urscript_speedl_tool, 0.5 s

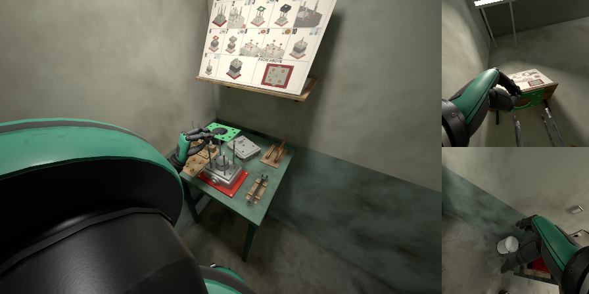R 561 150 -145, 0 100 0, 70 0 71, 96, tips 15 -12 123, 21 106 124, 4 106 125, -13 107 122, -28 104 102. L -50 309 409, 88 -7 46, 11 99 -6, 0, tips 15 -41 123, 24 -50 125, 6 -51 125, -10 -43 56, -22 -42 51. Base. Head 45 39. Camera 553, -3 66 75, 100 4 0

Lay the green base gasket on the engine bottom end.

speedl(in_tool([0.000, 0.000, 0.000, 0.00, 0.00, 0.00]), a=5) # right
rq_move(0) # right
set_thumb([0.000, 0.000, 0.000]) # right
set_index([0.000, 0.000, 0.000]) # right
set_middle([0.000, 0.000, 0.000]) # right
set_ring([0.000, 0.000, 0.000]) # right
set_little([0.000, 0.000, 0.000]) # right
speedl(in_tool([0.018, 0.062, -0.012, 0.07, 0.07, 0.12]), a=5) # left
rq_move(254) # left
set_thumb([0.000, 0.000, 0.000]) # left
set_index([0.000, 0.000, 0.000]) # left
set_middle([0.000, 0.000, 0.000]) # left
set_ring([0.000, 0.000, 0.000]) # left
set_little([0.000, 0.000, 0.000]) # left
set_base([0.000, 0.000, 0.000])
set_head([0.00, 0.00])
